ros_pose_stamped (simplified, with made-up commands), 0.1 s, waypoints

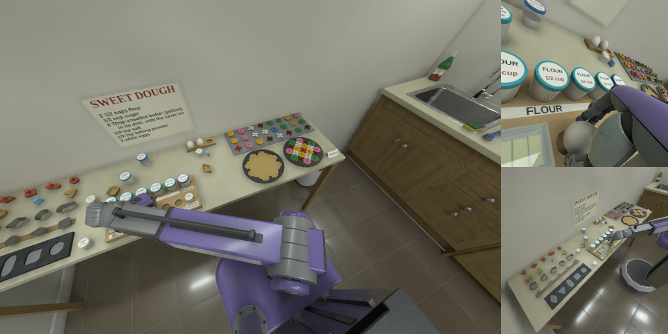R 515 418 71, -1 0 -100, 66 -75 -1, 40, tips 15 15 122, 24 69 124, 6 70 123, -8 31 75, -18 31 68. Base. Camera 21 140 811, 53 -27 -80, -45 -89 0
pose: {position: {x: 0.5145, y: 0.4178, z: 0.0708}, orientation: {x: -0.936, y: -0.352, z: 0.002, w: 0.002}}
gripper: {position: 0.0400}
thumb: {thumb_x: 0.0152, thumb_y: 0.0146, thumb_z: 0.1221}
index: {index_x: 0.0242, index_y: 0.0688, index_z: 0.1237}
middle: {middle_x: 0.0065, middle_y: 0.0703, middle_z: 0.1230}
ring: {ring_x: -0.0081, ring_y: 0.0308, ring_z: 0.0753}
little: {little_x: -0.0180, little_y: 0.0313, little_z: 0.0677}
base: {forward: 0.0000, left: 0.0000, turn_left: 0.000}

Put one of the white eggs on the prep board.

pose: {position: {x: 0.5169, y: 0.4175, z: 0.0669}, orientation: {x: -0.934, y: -0.356, z: 0.018, w: 0.012}}
gripper: {position: 0.0251}
thumb: {thumb_x: 0.0155, thumb_y: 0.0167, thumb_z: 0.1215}
index: {index_x: 0.0231, index_y: 0.0648, index_z: 0.1226}
middle: {middle_x: 0.0065, middle_y: 0.0707, middle_z: 0.1228}
ring: {ring_x: -0.0081, ring_y: 0.0307, ring_z: 0.0750}
little: {little_x: -0.0175, little_y: 0.0316, little_z: 0.0674}
base: {forward: 0.0001, left: 0.0002, turn_left: 0.000}
